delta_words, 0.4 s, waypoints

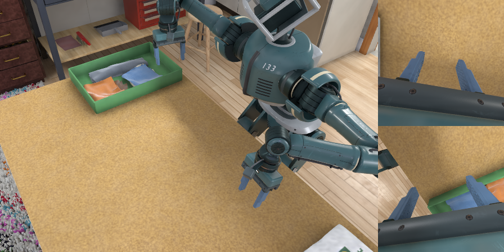R -68 755 1175, 3 100 -6, -94 1 -35, 90. L 184 859 614, -24 96 -13, -51 -1 86, 60. Base. Camera 999, 0 69 73, 100 -1 0

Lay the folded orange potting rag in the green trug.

done
